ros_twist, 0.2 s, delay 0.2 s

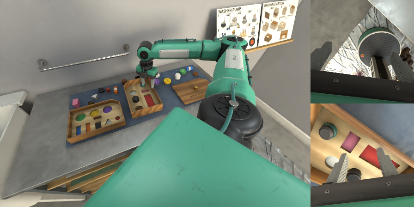R 481 -455 93, 0 0 -100, -96 -26 0, 53. L 447 306 345, 0 0 -100, 0 -100 0, 110. Base. Head -50 50. Camera 90 -69 566, 42 -48 -77, -76 -64 -1

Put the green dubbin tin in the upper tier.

right_twist: {linear: {x: -0.032, y: -0.230, z: 0.000}, angular: {x: 0.00, y: 0.03, z: 0.05}}
right_gripper: {position: 0.053}
left_twist: {linear: {x: 0.000, y: 0.000, z: 0.000}, angular: {x: 0.00, y: 0.00, z: 0.00}}
left_gripper: {position: 0.110}
cmd_vel: {linear: {x: 0.000, y: 0.000}, angular: {z: 0.00}}
head: {pan: 0.00, tilt: 0.00}
